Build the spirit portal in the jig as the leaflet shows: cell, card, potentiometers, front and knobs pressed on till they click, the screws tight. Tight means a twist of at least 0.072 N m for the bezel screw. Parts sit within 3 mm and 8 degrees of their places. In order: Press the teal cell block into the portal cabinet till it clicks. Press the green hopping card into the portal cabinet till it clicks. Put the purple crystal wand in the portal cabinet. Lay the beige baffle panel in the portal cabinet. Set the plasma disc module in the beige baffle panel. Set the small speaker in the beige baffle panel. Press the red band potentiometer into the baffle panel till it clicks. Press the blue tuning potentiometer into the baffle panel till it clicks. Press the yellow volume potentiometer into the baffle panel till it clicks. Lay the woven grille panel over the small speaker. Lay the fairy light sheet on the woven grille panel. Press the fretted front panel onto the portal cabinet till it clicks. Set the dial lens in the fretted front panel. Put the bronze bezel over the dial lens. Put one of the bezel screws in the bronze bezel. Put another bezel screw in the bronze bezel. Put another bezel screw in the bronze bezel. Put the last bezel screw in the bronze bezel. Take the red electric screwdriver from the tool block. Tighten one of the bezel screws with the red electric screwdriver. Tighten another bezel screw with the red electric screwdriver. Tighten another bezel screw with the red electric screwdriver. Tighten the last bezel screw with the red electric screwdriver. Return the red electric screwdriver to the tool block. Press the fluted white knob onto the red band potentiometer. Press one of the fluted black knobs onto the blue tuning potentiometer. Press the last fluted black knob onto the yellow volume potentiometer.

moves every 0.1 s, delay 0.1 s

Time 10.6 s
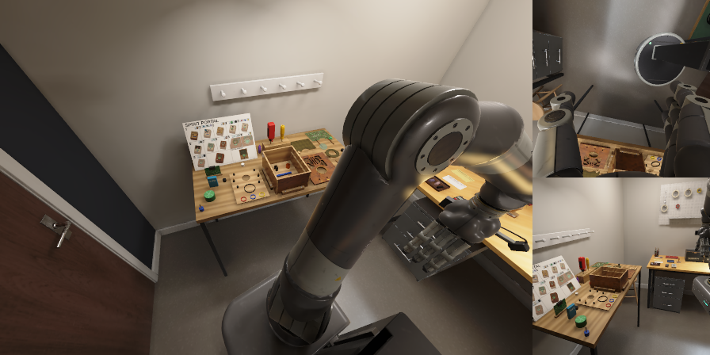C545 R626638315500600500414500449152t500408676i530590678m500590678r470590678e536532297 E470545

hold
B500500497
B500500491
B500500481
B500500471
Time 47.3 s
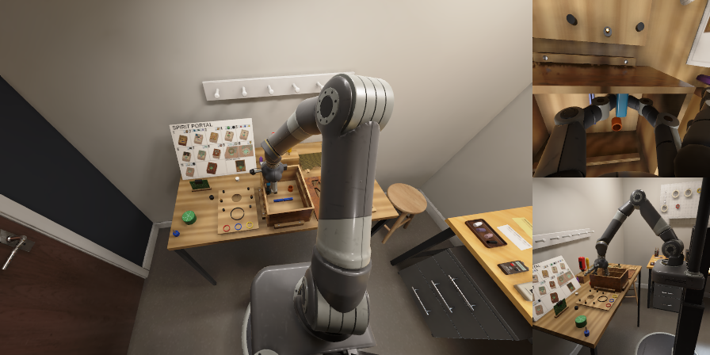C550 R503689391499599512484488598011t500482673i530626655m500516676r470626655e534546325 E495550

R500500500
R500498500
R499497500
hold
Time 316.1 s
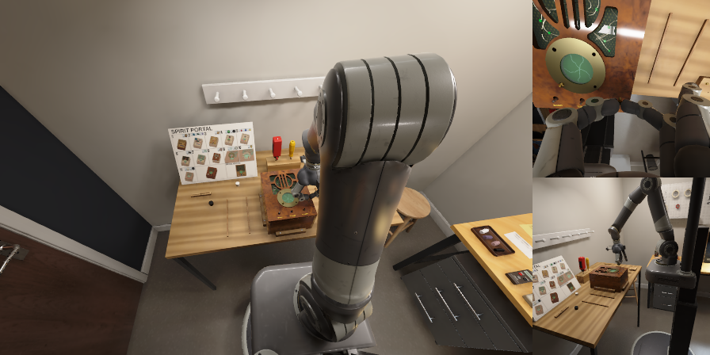C550 R539664355507599488598496521001t500485658i530606671m500509661r470600674e524529291 E495550

R479508500500503501500
R490511500
R497509500
R499504500
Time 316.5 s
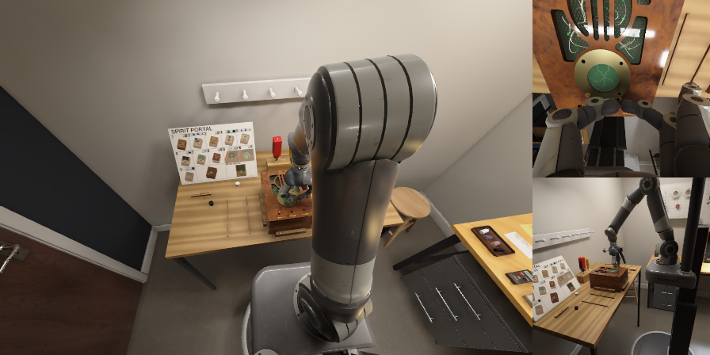C550 R529667355506599488599496516001t500485658i530606671m500509661r470600674e521530293 E495550

hold
hold
hold
hold
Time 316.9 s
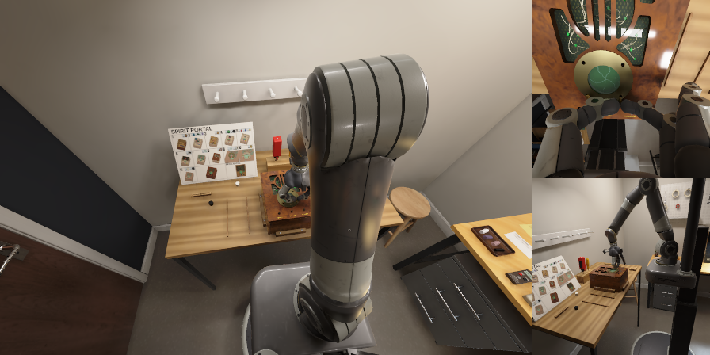C550 R529668355505599488599497516001t500485658i530606671m500509661r470600674e520530293 E495550

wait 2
R500500501500500499500
R500501501500500498500
R500502500
R500502500500500499500
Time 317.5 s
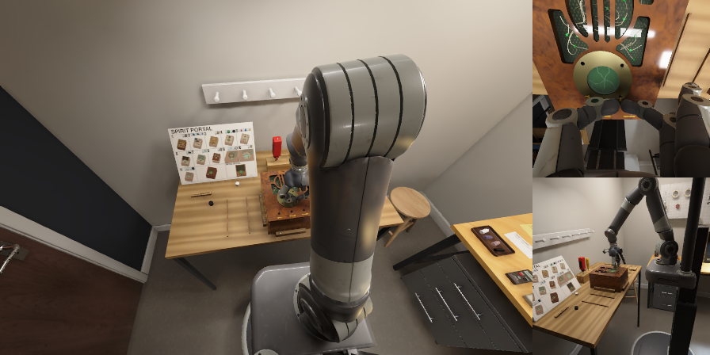C550 R529668355507599488599495516001t500485658i530606671m500509661r470600674e520530293 E495550

R500503500
R500505500
R500505500
R500504500
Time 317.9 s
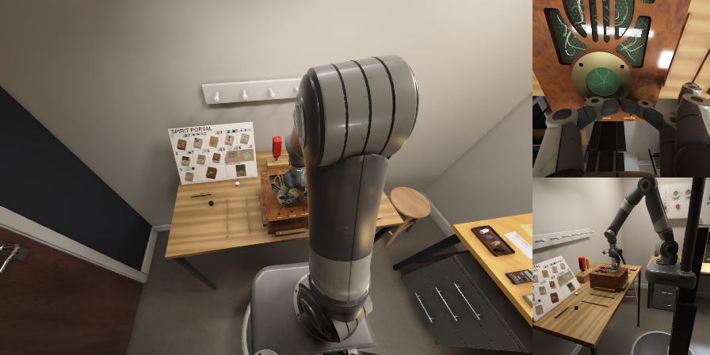C550 R529670355508599488598494516001t500485658i530606671m500509661r470600674e519531295 E495550

R500503500
R500503500
hold
hold
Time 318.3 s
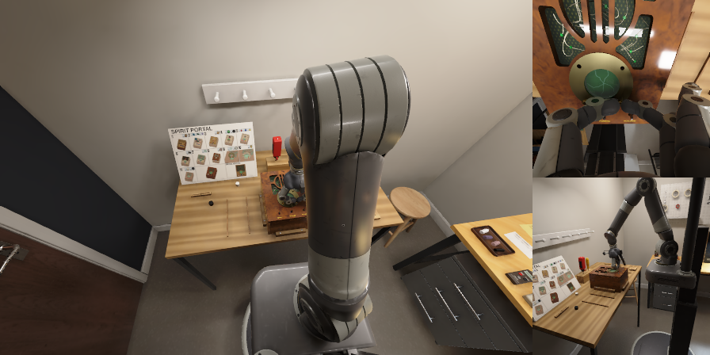C550 R529671355508599487599494516001t500485658i530606671m500510661r470600674e518531296 E495550

Rt500503499i500504498m500495498
Rt500501499i500501499m500498499
Rt500499500i500499500m500501500
Rt500497500i500498502m500502500
Rt500496500i500496503m500504500
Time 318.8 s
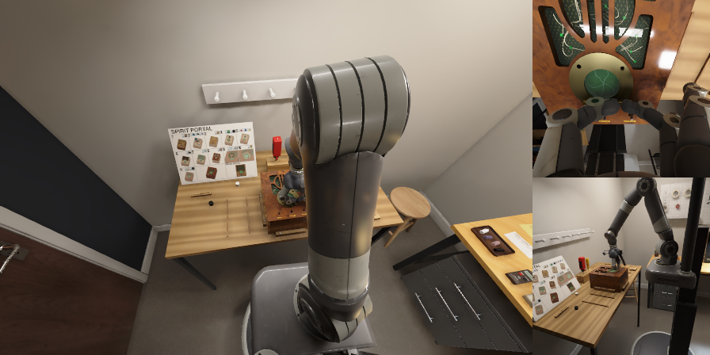C550 R529671355508599488599494516001t500485658i530607671m500510661r470600674e518531296 E495550

Rt500495500m500505500
Ri500509494m500507500r500512493
Rt500498500i500514490r500518489
Ri500512491m500503500r500519488
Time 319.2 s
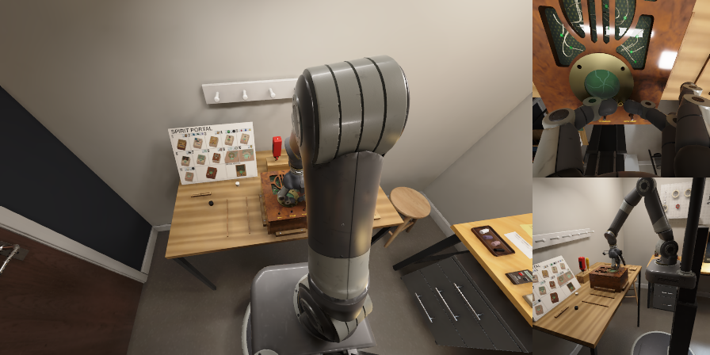C550 R529671355508599488599494516010t500481658i530605672m500515661r470601673e518531296 E495550

Rm500501499r500513490
R501499500i500507494r500508493
R501494500i500508493r500505495
R500488500r500504497
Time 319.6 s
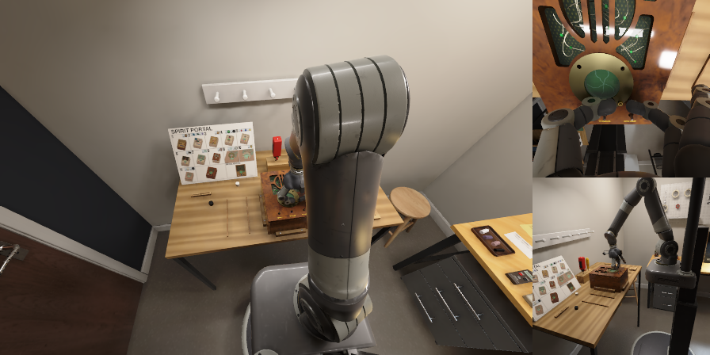C550 R529671355508599488599494516014t500480658i530618663m500518660r470620660e518531296 E495550

R500484499
R500484499
R500490500
R500497501
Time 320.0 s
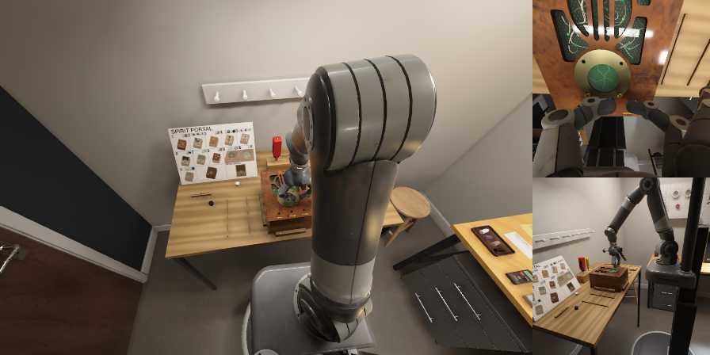C550 R529665355508599488599494516014t500480658i530624657m500518660r470625657e521529291 E495550

hold
hold
hold
hold
hold
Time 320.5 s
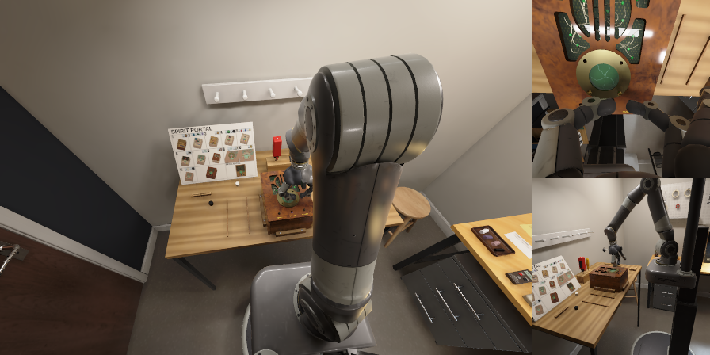C550 R529664355508599488599494516014t500480658i530624657m500518660r470625657e521529291 E495550

hold
R509502501500502500500
R519504502500503500500
R528506503500504501500
R535507503500505501500
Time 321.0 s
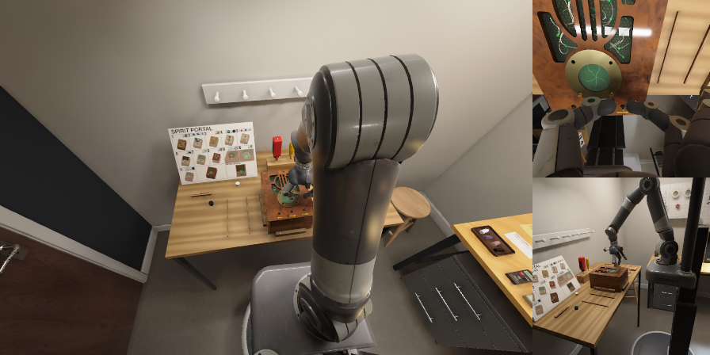C550 R534665356507599487599495513014t500480658i530624657m500518660r470625657e521530292 E495550

R543509504500507501500
R550511505500508500500
R554512506500508500500
R554512506501508500500
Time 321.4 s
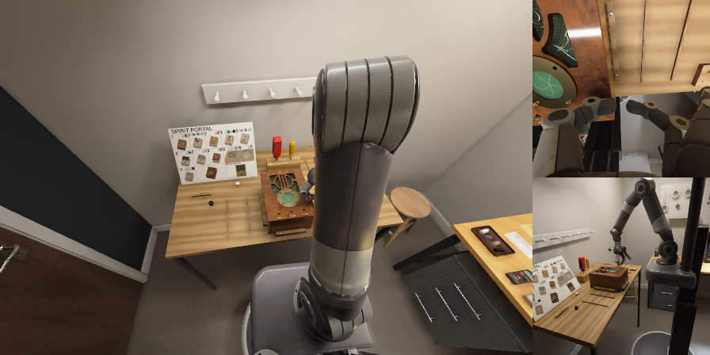C550 R554670358504599486600496502014t500480658i530624657m500518660r470625657e524532300 E495550

R556513505501509500500
R557513505501509500500
R558514506500509500500
R558514506500509499500
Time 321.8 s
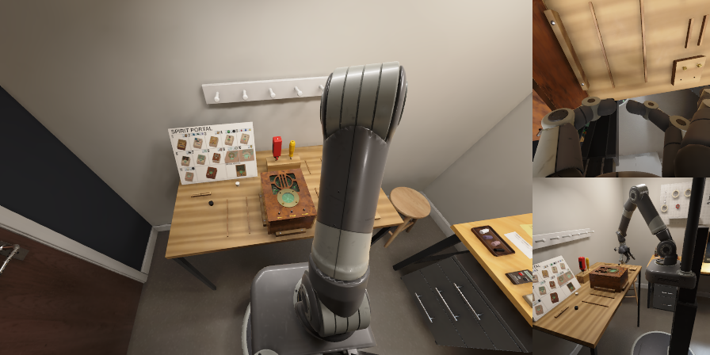C550 R579676361501599486599497489014t500480658i530624657m500518660r470625657e531538313 E495550

R557515505501509499500
R556516505501508499500
R553516505501508499500
R549515505501508499500
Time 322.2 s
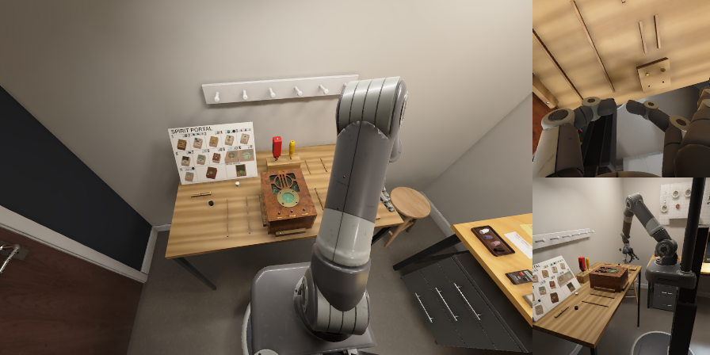C550 R604683363500599486597497476014t500480658i530624657m500518660r470625657e543548326 E495550

R543515505501507499500
R536515504500505499500
R527516503500504499500
R519516502501503499500
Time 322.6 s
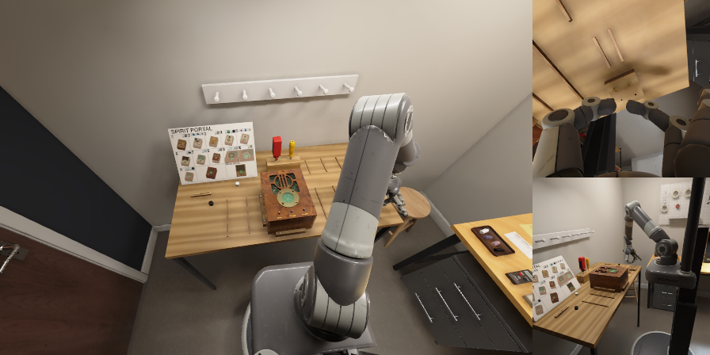C550 R622690365499599485594497467014t500480658i530624657m500518660r470625657e556559334 E495550

R511515501
R505512500501501500500
hold
hold
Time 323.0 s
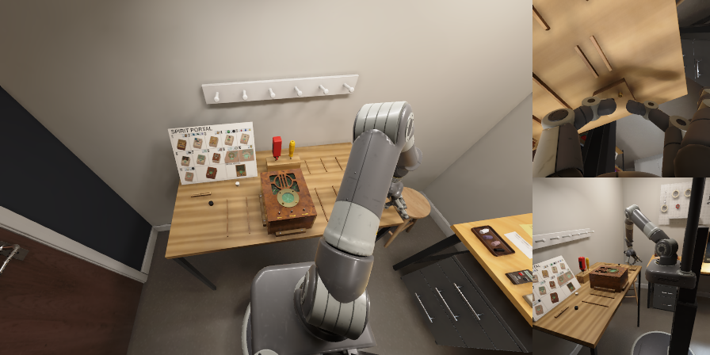C550 R626696366498599486593497464014t500480658i530624657m500518660r470625657e561565336 E495550

R499500500
hold
hold
hold
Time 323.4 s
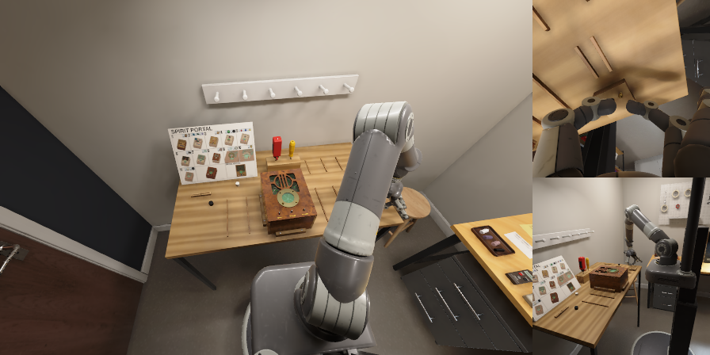C550 R626696366498599487593497464014t500480658i530624657m500518660r470625657e561565336 E495550

hold
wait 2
R500505500
R500510500
R501512500
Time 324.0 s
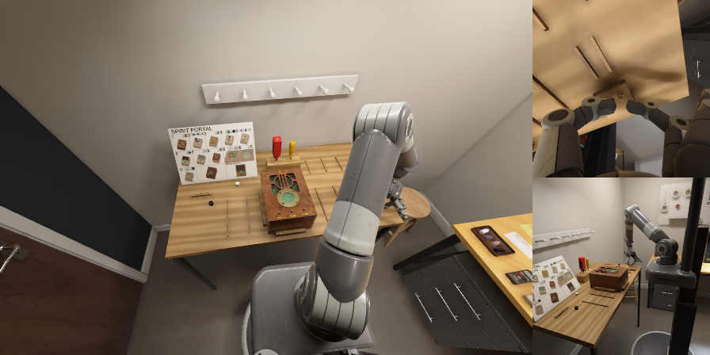C550 R626697366498599487593497464014t500480658i530624657m500518660r470625657e561565337 E495550

R501510500
R500505500
hold
hold
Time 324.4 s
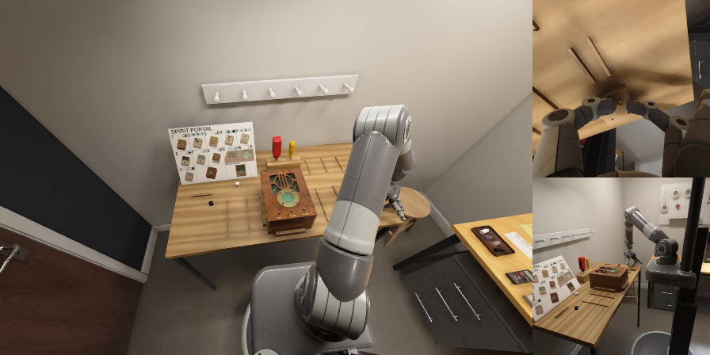C550 R626701366498599487593497464014t500480658i530624657m500518660r470625657e562568338 E495550

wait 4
Rt500505500m500495500
hold
Rt500505500
Rt500504500m500495500
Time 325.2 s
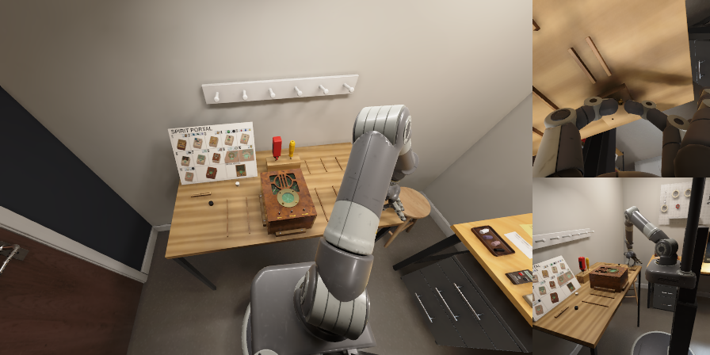C550 R626701366498599487593497464007t500484658i530624657m500514660r470625657e562567338 E495550

Rt500504500m500495500
Rt500504500m500495500
Rt500501500m500499500
Rt500501499i500499501m500497498
